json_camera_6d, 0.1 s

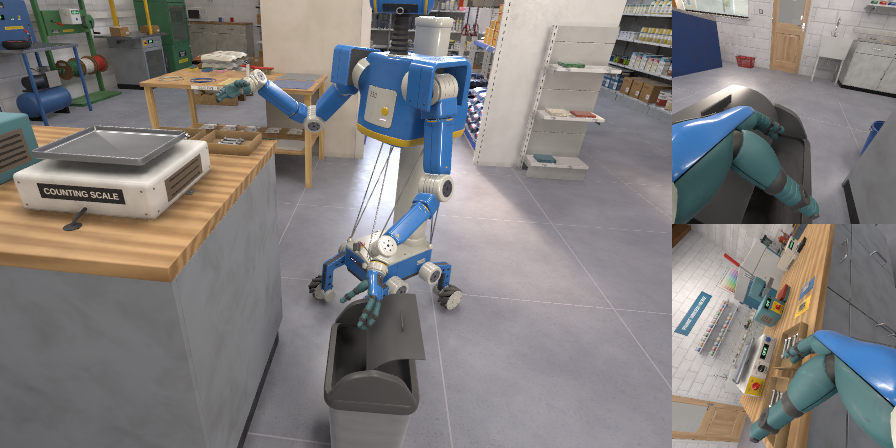R -382 -495 1501, 27 36 -89, -89 44 -9, 96, tips 15 -12 123, 21 106 124, 4 106 125. L 49 257 1184, -69 72 3, -43 -44 79, 96, tips 16 13 123, 21 -105 124, 4 -106 125. Base. Camera 1314, 2 -88 -48
{"right": {"position": [-0.382, -0.495, 1.501], "rotation": [-0.357, -0.824, -0.440, -0.894, 0.438, -0.093], "gripper": 0.096, "thumb": [0.015, -0.012, 0.123], "index": [0.021, 0.106, 0.124], "middle": [0.004, 0.106, 0.125]}, "left": {"position": [0.049, 0.257, 1.184], "rotation": [-0.584, -0.527, -0.617, -0.430, -0.444, 0.786], "gripper": 0.096, "thumb": [0.016, 0.013, 0.123], "index": [0.021, -0.105, 0.124], "middle": [0.004, -0.106, 0.125]}, "base": [0.000, 0.000, 0.000]}

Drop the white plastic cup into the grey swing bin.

{"right": {"position": [-0.382, -0.495, 1.501], "rotation": [-0.357, -0.824, -0.441, -0.895, 0.437, -0.093], "gripper": 0.096, "thumb": [0.015, -0.012, 0.123], "index": [0.021, 0.106, 0.124], "middle": [0.004, 0.106, 0.125]}, "left": {"position": [0.051, 0.223, 1.169], "rotation": [-0.584, -0.527, -0.617, -0.429, -0.445, 0.786], "gripper": 0.096, "thumb": [0.015, 0.013, 0.123], "index": [0.021, -0.106, 0.124], "middle": [0.004, -0.107, 0.125]}, "base": [0.000, 0.000, 0.000]}
